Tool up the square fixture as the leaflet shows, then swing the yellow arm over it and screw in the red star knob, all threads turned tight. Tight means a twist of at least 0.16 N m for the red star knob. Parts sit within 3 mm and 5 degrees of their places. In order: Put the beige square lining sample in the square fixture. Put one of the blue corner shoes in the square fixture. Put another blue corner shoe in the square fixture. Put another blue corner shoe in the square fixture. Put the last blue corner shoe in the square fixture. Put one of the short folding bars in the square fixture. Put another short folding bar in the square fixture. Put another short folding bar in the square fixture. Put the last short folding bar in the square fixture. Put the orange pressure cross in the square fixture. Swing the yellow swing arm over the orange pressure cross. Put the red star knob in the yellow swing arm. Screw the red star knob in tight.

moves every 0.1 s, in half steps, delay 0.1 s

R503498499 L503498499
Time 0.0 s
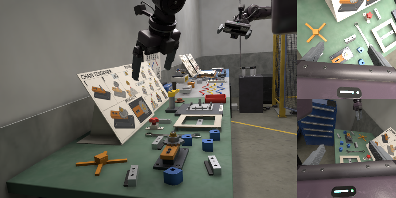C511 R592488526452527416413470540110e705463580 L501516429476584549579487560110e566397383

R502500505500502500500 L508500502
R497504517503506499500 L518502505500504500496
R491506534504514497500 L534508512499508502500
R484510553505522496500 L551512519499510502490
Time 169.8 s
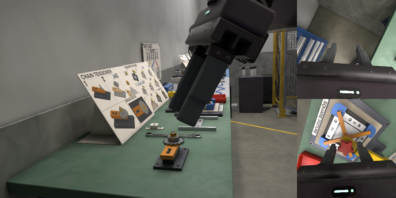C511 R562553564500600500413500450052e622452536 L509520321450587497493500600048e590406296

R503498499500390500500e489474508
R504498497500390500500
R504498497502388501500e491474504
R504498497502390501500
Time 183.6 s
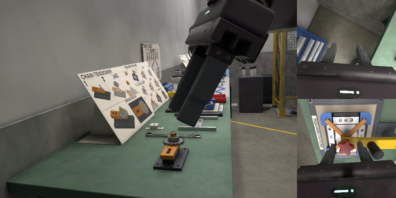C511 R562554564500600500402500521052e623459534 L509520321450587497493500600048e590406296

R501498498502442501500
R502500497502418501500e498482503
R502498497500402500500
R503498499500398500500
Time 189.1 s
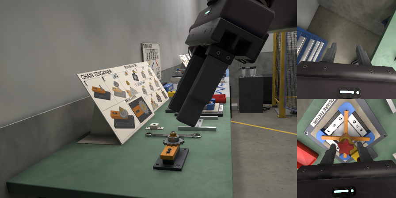C511 R562553563500600500417500444052e622452536 L509520321450587497493500600048e590406296

R502490501
R502478501
R503460499
R503444502503496499511e510468494
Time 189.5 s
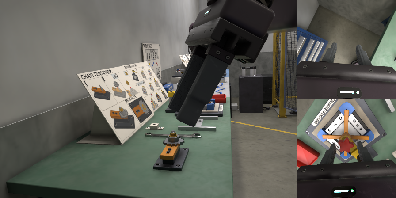C511 R562549564500600500417500444052e623451535 L509520321450587497493500600048e590406296

R507438508513488498500e505446496
R507440516518482496522e512448491
R505446519523478496500e517466486
R506450522524476497533e515468485
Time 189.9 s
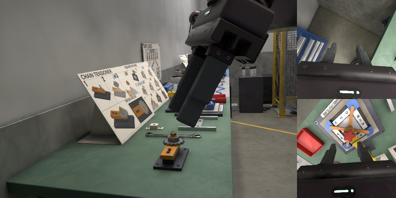C511 R563536567501599513425510435061e626441533 L509520321450587497493500600048e590406296

R506452522524476497500
R506454522523476499521
R504454521524476502500
R505454519524476502507
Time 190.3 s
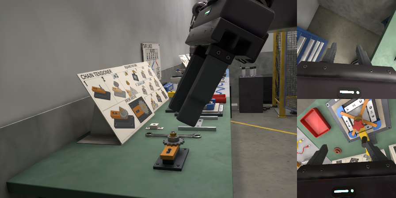C511 R563525572497595531438523425096e631435528 L509520321450587497493500600048e589406296

R505458516521480503500
R503464515517484503504
R502474513512486502500
R502480508511490501503
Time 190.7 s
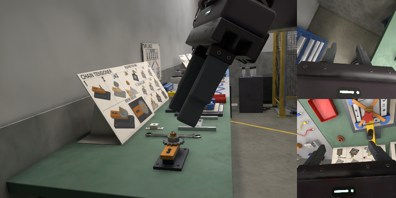C511 R564518576491590543448533421107e637433523 L509520321450587497493500600048e589406296

R503484506508494502500
R503488504506494501500
R502494501503496502500
R502498501
